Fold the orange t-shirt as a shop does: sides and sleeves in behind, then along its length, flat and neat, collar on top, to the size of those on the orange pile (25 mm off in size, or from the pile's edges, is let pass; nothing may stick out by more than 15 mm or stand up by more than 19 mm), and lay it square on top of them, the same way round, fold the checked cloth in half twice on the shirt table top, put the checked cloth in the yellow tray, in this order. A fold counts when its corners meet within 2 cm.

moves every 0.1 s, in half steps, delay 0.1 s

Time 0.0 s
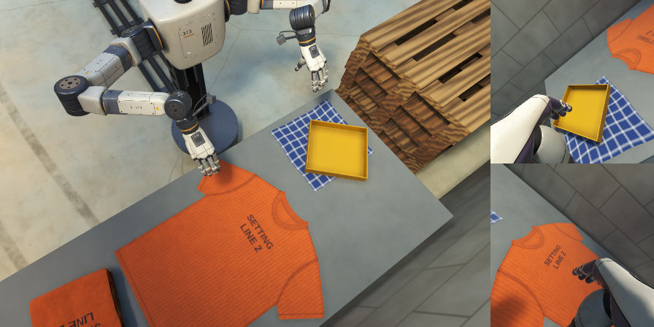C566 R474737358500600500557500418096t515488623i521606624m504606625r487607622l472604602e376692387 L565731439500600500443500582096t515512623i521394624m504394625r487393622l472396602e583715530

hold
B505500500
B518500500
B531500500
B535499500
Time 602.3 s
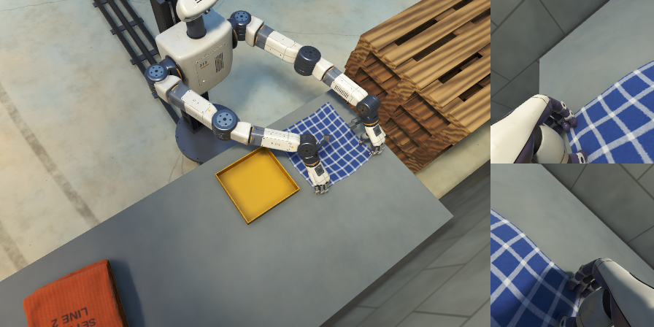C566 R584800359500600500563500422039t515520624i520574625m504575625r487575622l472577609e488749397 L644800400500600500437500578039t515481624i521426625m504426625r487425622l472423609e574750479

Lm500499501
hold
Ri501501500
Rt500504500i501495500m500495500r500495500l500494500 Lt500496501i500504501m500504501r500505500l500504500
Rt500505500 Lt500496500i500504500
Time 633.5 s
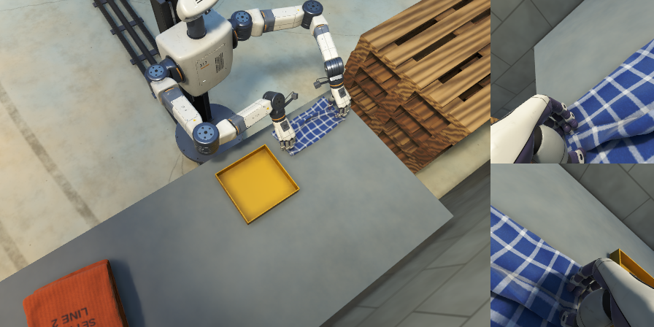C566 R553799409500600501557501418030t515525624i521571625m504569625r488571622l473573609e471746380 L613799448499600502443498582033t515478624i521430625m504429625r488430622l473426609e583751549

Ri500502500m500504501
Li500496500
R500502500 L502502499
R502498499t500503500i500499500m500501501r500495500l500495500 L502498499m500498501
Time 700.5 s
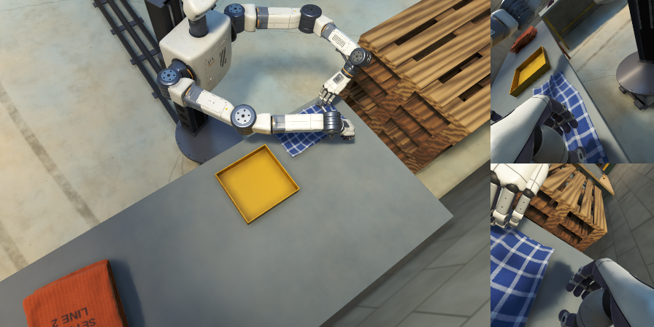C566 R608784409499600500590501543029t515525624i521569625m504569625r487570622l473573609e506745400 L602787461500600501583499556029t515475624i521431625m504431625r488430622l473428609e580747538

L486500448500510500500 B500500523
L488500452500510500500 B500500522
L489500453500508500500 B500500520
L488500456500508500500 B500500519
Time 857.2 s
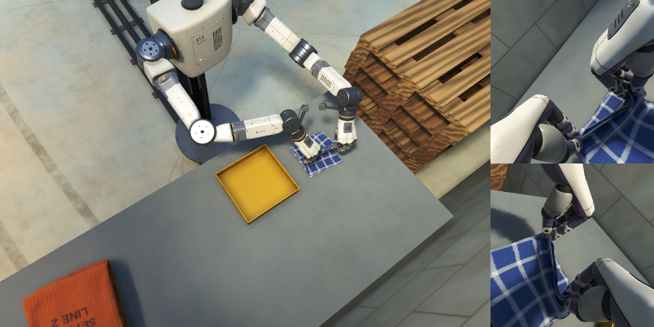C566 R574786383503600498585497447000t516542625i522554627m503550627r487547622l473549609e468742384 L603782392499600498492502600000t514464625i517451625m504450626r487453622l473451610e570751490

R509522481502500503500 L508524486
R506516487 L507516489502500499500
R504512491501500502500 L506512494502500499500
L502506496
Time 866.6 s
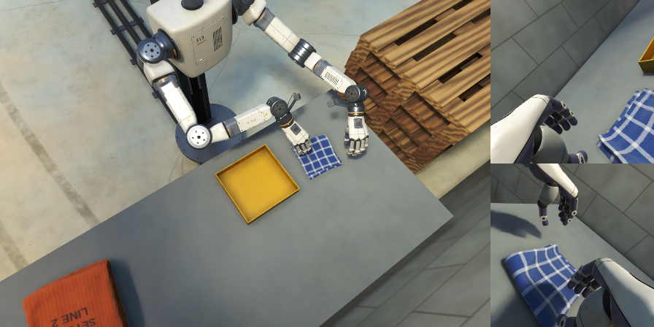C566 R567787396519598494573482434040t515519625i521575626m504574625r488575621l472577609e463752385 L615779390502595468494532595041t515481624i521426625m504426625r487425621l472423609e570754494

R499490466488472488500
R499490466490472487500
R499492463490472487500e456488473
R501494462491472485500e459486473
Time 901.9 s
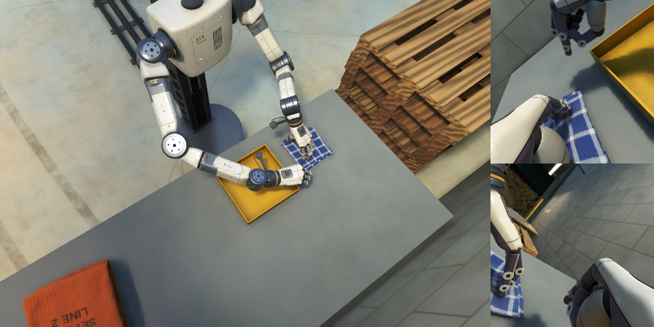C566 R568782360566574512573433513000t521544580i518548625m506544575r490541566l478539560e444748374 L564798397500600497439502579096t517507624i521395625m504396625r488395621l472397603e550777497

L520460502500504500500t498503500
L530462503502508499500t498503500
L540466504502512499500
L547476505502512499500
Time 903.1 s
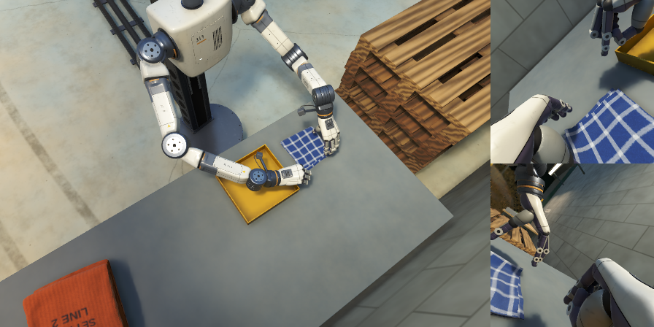C566 R568782360566574512573433513000t521544580i518548625m506544575r490541566l478539560e444748374 L590786400499600501459498591096t515510624i521395625m504396625r488395621l472397603e563765497

L543506498505510501500
L535506496504508502500
L526504496501506502500
L518504499
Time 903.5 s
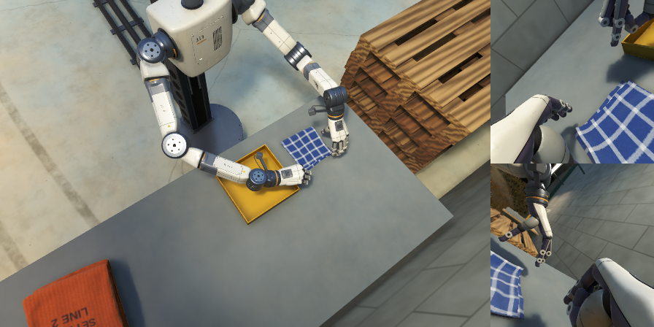C566 R568782360566574512573433513000t521544580i518548625m506544575r490541566l478539560e444748374 L598787399498600505466495594096t515510624i521395625m504396625r488395621l472397603e566760495

L509502499502502499500
hold
L500500500500500500500
hold
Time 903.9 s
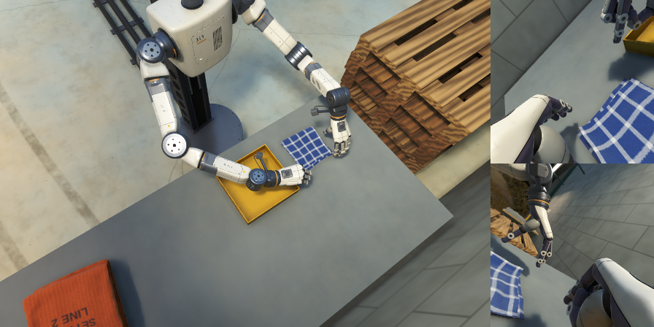C566 R568782360566574512573433513000t521544580i518548625m506544575r490541566l478539560e444748374 L600787399498600505467494594096t515510624i521395625m504396625r488395621l472397603e566759494

Lt500496501i500504501m500504500r500504500l500501501
L500502500503498501500t500486501i500514501m500512500r500513500l500507504
L501504497503496501500m500512500l500508504
L503504494505492501500t500490499i500510499m500512500r500512500l500510504
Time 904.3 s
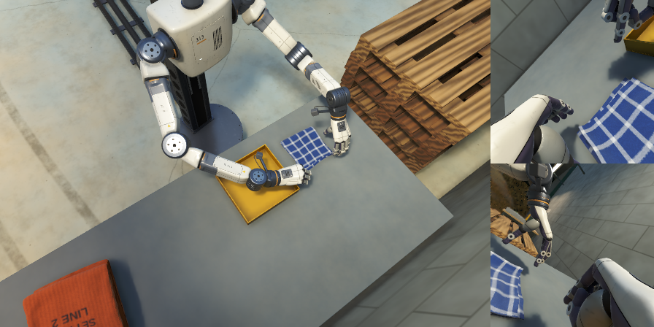C566 R568782360566574512573433513000t521544580i518548625m506544575r490541566l478539560e444748374 L600787399498600506466494594083t515502625i521405626m504403625r488403621l472402606e566759494

L507506491508490505500t500492499i500509499m500512500r500513500l500511503
L507508489510488506500t500489500i500511500m500512500r500513500l500512502
L508510486513486506500t500486500i500513500m500512500r500512500l500510500
L508512486513484506500t500488500i500512500m500512500r500510500
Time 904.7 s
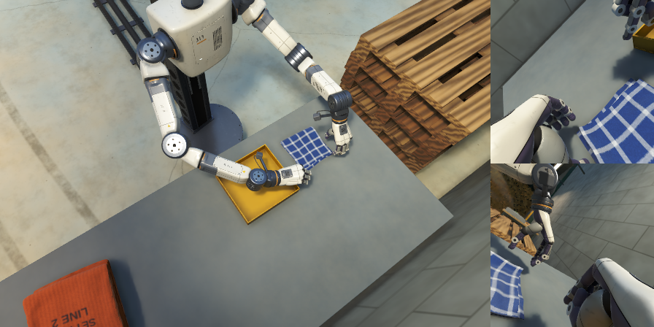C566 R568782360566574512573433513000t521544580i518548625m506544575r490541566l478539560e444748374 L601789398494599511459487590057t515490624i521418625m504418625r488419621l473417611e566756489

L508514486513484506500t500491500i500505500m500505500r500505500l500506499
L509516488513484506500t500498500i500505500m500505500r500504500l500503500
L511518487513484506500t500498500l500503500
L509522488513486506500t500497500
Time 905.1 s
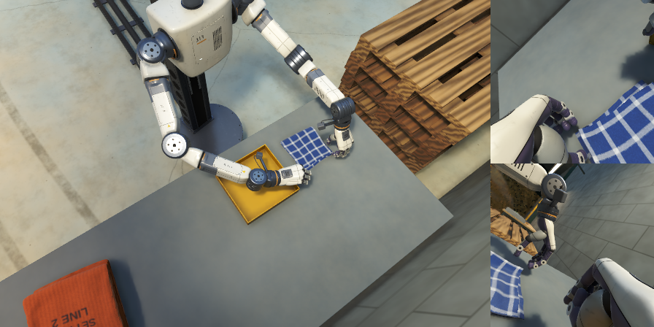C566 R568782360566574512573433513000t521544580i518548625m506544575r490541566l478539560e444748374 L603792395487597520450476583038t515480624i521427625m504427625r488426621l473424610e564751481

L505526492510490506500t500499500
L502522496506494503500t500499500
L502518499
L500510500
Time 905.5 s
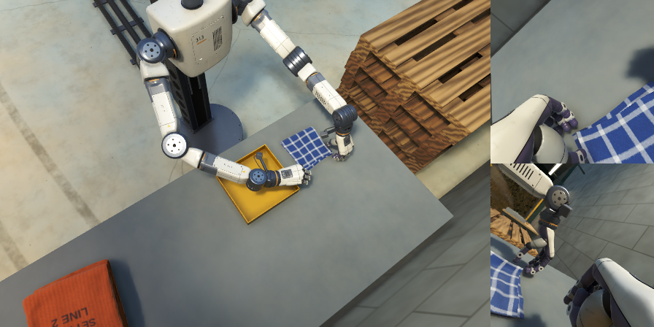C566 R568782360566574512573433513000t521544580i518548625m506544575r490541566l478539560e444748374 L604796394482595525446469578035t515478624i521429625m504428625r488427621l473425609e562746474

hold
hold
hold
L499500505
L497502511502500499500
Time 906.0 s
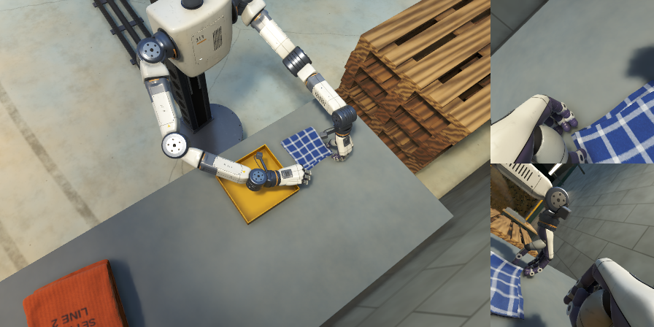C566 R568782360566574512573433513000t521544580i518548625m506544575r490541566l478539560e444748374 L603797394482595525446469578035t515478624i521429625m504428625r488427621l473425609e561746474

L496502514
L494500510
L495496508
L494496506
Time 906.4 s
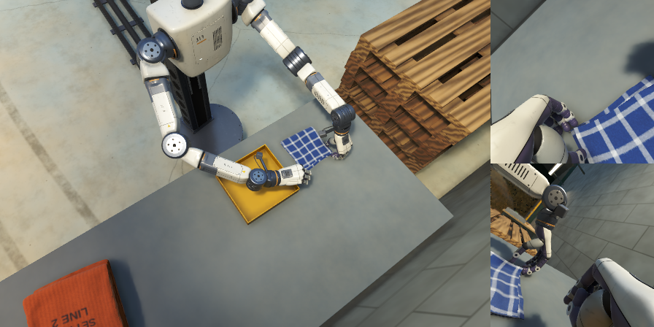C566 R568782360566574512573433513000t521544580i518548625m506544575r490541566l478539560e444748374 L603797396483595526446469578035t515478624i521429625m504428625r488427621l473425609e562749477

L494498506
L494498506
L495496508
L494494506
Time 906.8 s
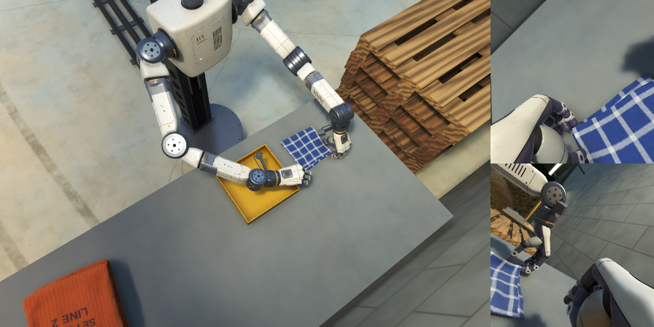C566 R568782360566574512573433513000t521544580i518548625m506544575r490541566l478539560e444748374 L601797397483595526446469578035t515478624i521429625m504428625r488427621l473425609e562750478

L492494507
L491494505
L490494503
L489494502
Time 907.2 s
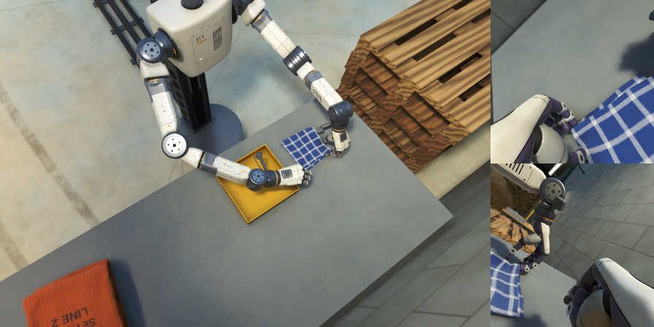C566 R568782360566574512573433513000t521544580i518548625m506544575r490541566l478539560e444748374 L600796399483595526446469578035t515478624i521429625m504428625r488427621l473425609e563752480

L492494502
L494494501
L496496500
hold
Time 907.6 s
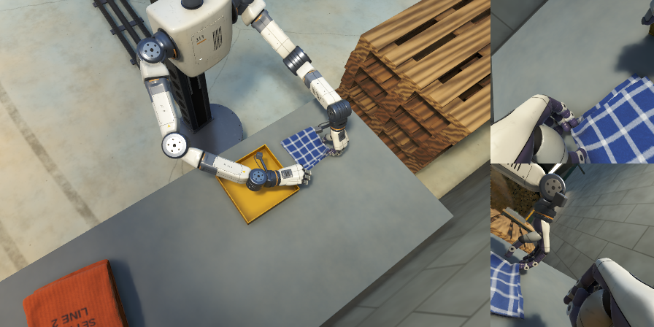C566 R568782360566574512573433513000t521544580i518548625m506544575r490541566l478539560e444748374 L598794399483595526446469578035t515478624i521429625m504428625r488427621l473425609e563753481

hold
L502500496
L505498492499500503500
L509498488
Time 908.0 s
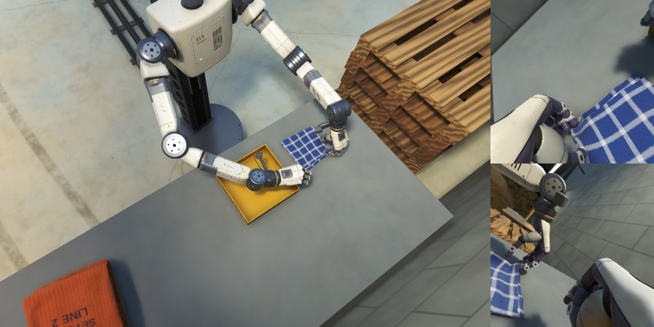C566 R568782360566574512573433513000t521544580i518548625m506544575r490541566l478539560e444748374 L598794399483595526446469578035t515478624i521429625m504428625r488427621l473425609e563752481

L511498487
L510498489
L508498493
L505500497
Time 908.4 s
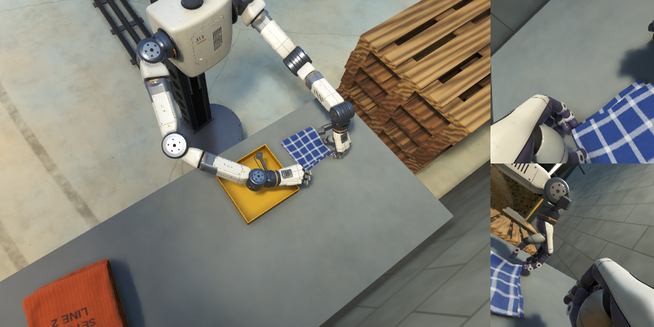C566 R568782360566574512573433513000t521544580i518548625m506544575r490541566l478539560e444748374 L600794396482595525446469578035t515478624i521429625m504428625r488427621l473425609e562749478

hold
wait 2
L498506497501500497500
L497512495
L493512500499500498500
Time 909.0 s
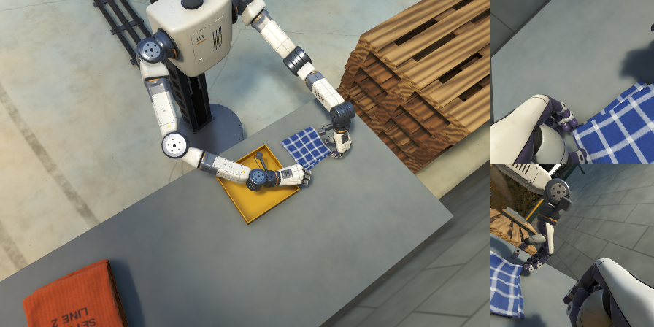C566 R568782360566574512573433513000t521544580i518548625m506544575r490541566l478539560e444748374 L601794396482595525446469578035t515478624i521429625m504428625r488427621l473425609e562749477

L490506506496500498500
L488500512496500498500
L491496512496500498500
L491496512494500497500
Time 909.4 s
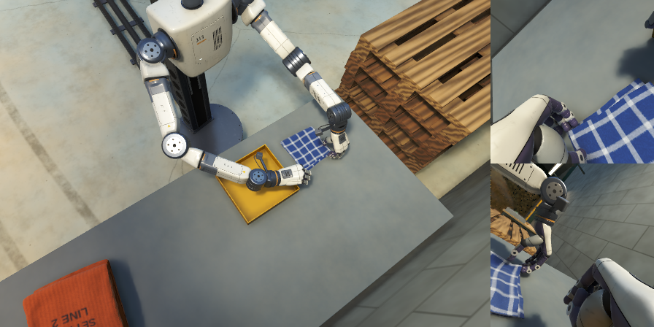C566 R568782360566574512573433513000t521544580i518548625m506544575r490541566l478539560e444748374 L599796396484596524445471579035t515478624i521429625m504428625r488427621l473425609e562752480

L492498510492500495500e509518532
L492500510492500495500
L491500508492500495500
L490504506494500497500
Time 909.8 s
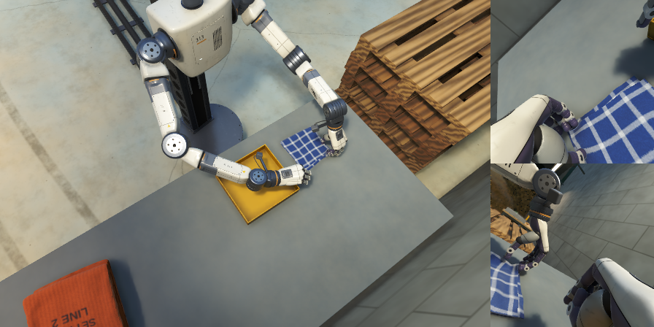C566 R568782360566574512573433513000t521544580i518548625m506544575r490541566l478539560e444748374 L597795398487597519445477580035t515478624i521429625m504428625r488427621l473425609e563756485

L493504504495500496500
L497504502
hold
L500500500
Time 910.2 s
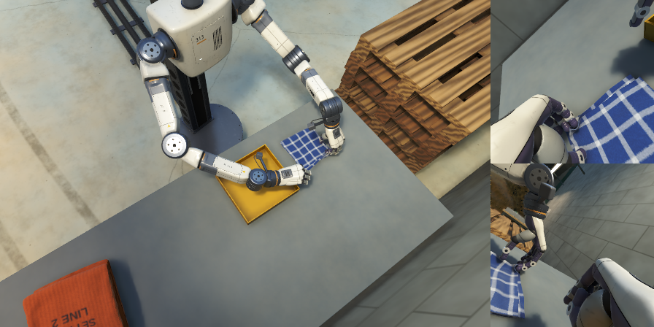C566 R568782360566574512573433513000t521544580i518548625m506544575r490541566l478539560e444748374 L596796399490598516444481581035t515478624i521429625m504428625r488427621l473425609e563759489

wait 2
L502502496496500500500t500495500i500504500m500505500r500505500l500504500
L508502493492502498500
L509504492490502494500t500495500i500505500m500505500r500505500l500504500
L508504490489500493500t500496500i500505500m500505500r500505500l500505500
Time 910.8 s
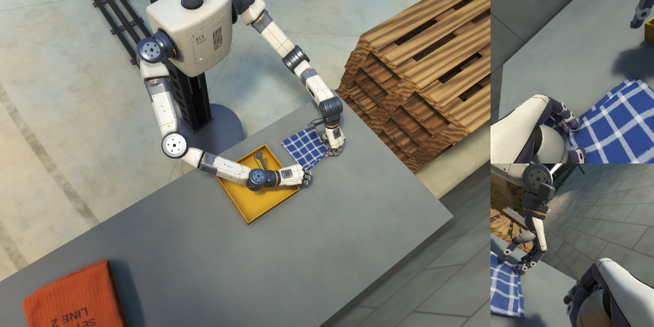C566 R568782360566574512573433513000t521544580i518548625m506544575r490541566l478539560e444748374 L596796398490599513444484581028t515475624i521431625m504432625r488431621l473428609e563759489

L505504492489500493500t500496500m500505500r500505500l500505500
L503500494490500494500t500496500i500505500m500505500r500505500l500505500
L502500496t500496500i500505500m500505500r500505500l500505500
Lt500496500i500505500m500505500r500505500l500506500
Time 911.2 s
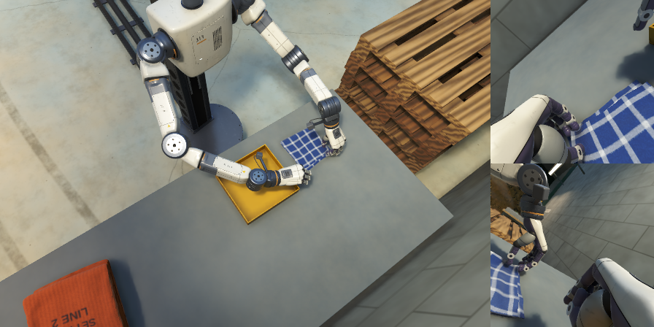C566 R568782360566574512573433513000t521544580i518548625m506544575r490541566l478539560e444748374 L598796397495600506444492583018t515470624i521436625m504438625r488437621l472433609e563762492

Lt500496500i500505500m500505500r500505500l500506500
L500500500t500495500i500505500m500505500r500505500l500506500
Lt500495500i500505500m500505500r500505500l500506500
Lt500495500i500505500m500505500r500505500l500506500
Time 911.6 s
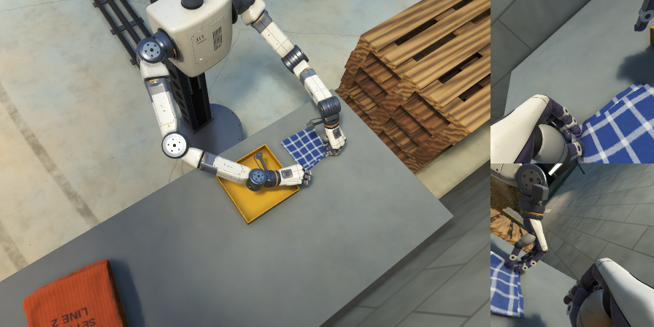C566 R568782360566574512573433513000t521544580i518548625m506544575r490541566l478539560e444748374 L598797396495600505444493582007t515465625i521443625m504443625r488443622l472440610e563762492

Lt500495500i500505500m500505500r500505500l500506500
Lt500495500i500506500m500505500r500505500l500506500
Lt499495500i500506499m500506500r500505500l501505500
Lt500493499i500506498r500505500
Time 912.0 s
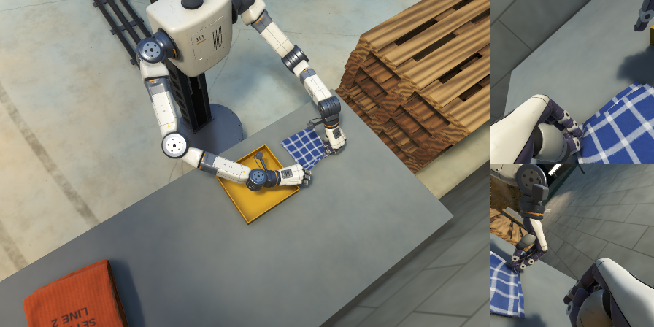C566 R568782360566574512573433513000t521544580i518548625m506544575r490541566l478539560e444748374 L598796396495600505444493582000t515461625i521447626m504449626r488449622l472448610e563762492

Li500504499m500502499r500503500
Lt501488496i499507498m500504498
Lt502481493i498511496m500506497
Lt502476490i498514494m501508496
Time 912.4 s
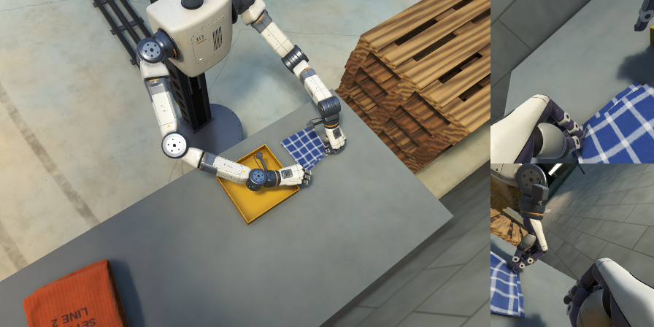C566 R568782360566574512573433513000t521544580i518548625m506544575r490541566l478539560e444748374 L598797396495600505444493582000t515460626i522449626m504450627r488453622l473451610e563762492

hold
hold
hold
hold
hold
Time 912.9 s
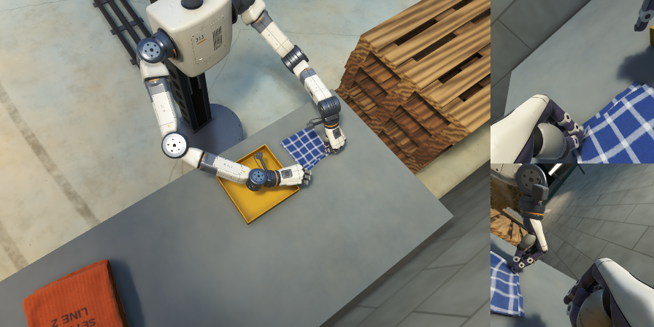C566 R568782360566574512573433513000t521544580i518548625m506544575r490541566l478539560e444748374 L598797396495600505444493582000t514457624i522452625m505449627r488453622l473451610e563762492

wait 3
L500496500499502498500
L500492500499504498500
L498488501499508498500
L498482501496512498500
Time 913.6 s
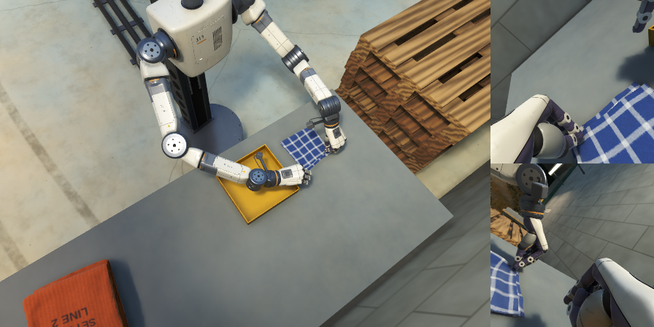C566 R568782360566574512573433513000t521544580i518548625m506544575r490541566l478539560e444748374 L598796396496600505445494584000t513454623i522453625m505448628r488453622l473451610e563762492

L498476504494516497500
L496474505492518495500
L494474506491520496500
L492476507491522496500
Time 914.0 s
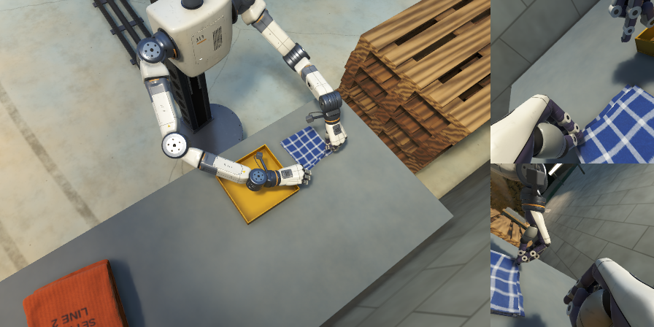C566 R568782360566574512573433513000t521544580i518548625m506544575r490541566l478539560e444748374 L598791397500600501455499589000t513454623i522453625m505448628r488453622l473451610e564761495

L492476507491522496500
L492476507491522496500
L492478507490522499500
L492480507490522499500
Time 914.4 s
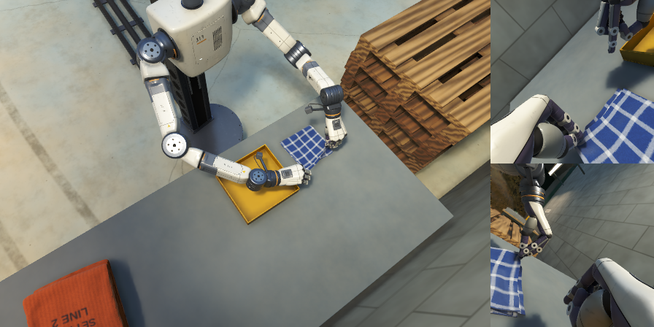C566 R568782360566574512573433513000t521544580i518548625m506544575r490541566l478539560e444748374 L596786398502600494470506595000t512454623i522453625m505448628r488453622l473451610e566762499

L494482506492518498500
L496484505492516498500
L495488503495512499500
L498492504496508500500
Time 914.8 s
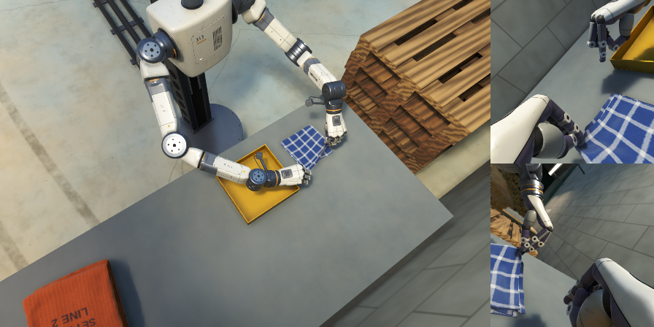C566 R568782360566574512573433513000t521544580i518548625m506544575r490541566l478539560e444748374 L595782399502599488482512598000t512454623i522453624m505448628r488453622l473451610e567762503

L498496501497504499500
L500498500
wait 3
Rt500500508i499509503m500500504
Rt498492529i500523504m499505522
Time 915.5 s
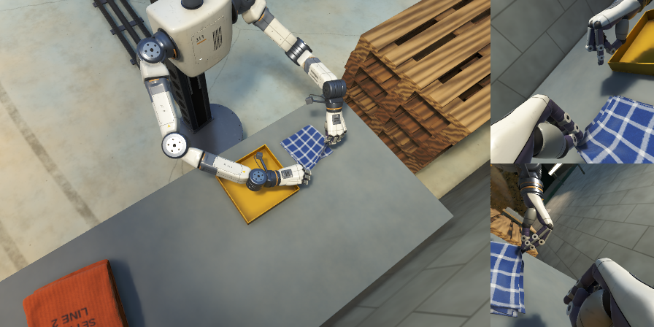C566 R568782360566574512573433513000t521544580i518548625m506544575r490541566l478539560e444748374 L595781399503599486485514598000t512454623i522453624m505448628r488453622l473451610e568762504

Rt495468543i502542503m499528544
Rt495449535i504548499m500551545l501500500
Rt496454516i505535497m501552528
Rt498471500i505522495m501538508
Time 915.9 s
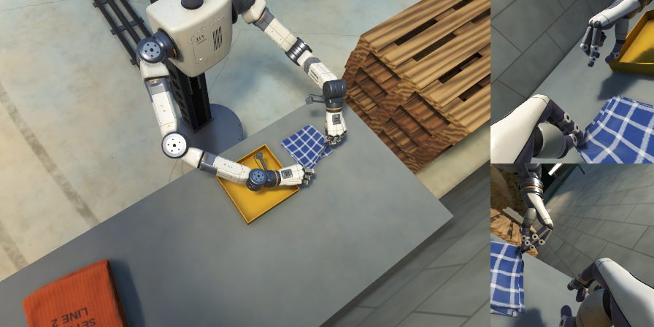C566 R568782360566574512573433513041t517518623i519583629m505566617r490541566l478539560e444748374 L595781399503599486485514598000t512454623i522453624m505448628r488453622l473451610e568762504

Rt499487497i503511497m501519500
hold
Rt500493498
Rt500493498
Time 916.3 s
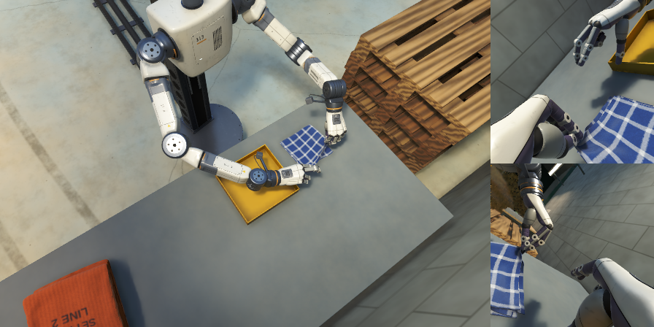C566 R568781360566574512573433513096t515492624i523604625m506605625r490541566l479539560e444748374 L595781399503599486485514598000t512454623i522453624m505448628r488453622l473451610e568762504

R502500499t500493498
R506494499502504496500t500492497
R513482499503508494500e503500501
R521474499506512490500e504496500
